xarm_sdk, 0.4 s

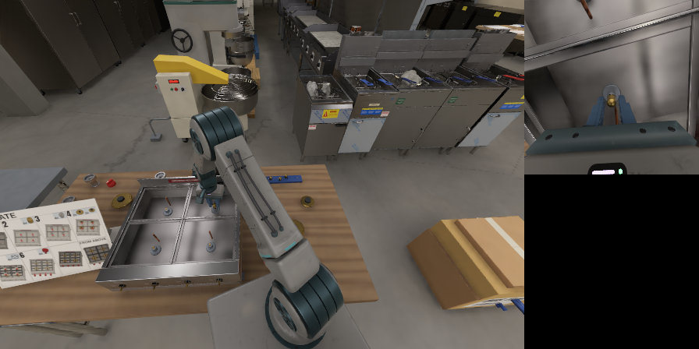R 568 135 105, -1 1 -100, 46 89 0, 25. Base. Head -21 46. Camera -1 120 855, 64 -25 -72, -36 -93 0
arm.set_servo_cartesian([567.7, 134.8, 104.9, 179.7, -0.5, 152.8])
arm.set_gripper_position(191)
base.move(0.0, 0.0, 0.0)
head.move(-21.3, 46.3)

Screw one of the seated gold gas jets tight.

arm.set_servo_cartesian([567.1, 134.9, 105.4, 179.3, -0.2, 190.7])
base.move(-0.2, 0.0, 0.0)
